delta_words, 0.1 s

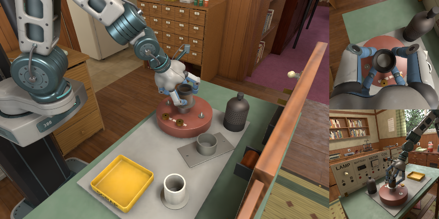R 57 441 646, 45 84 30, -9 38 -92, 58, tips 0 -39 157, 39 0 157, 0 38 157, -39 0 157. Camera 584, -2 63 78, 100 3 0

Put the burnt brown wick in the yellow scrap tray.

R left 1 up 45 near 2 close 14t500507498i490500497m500490497r510500497
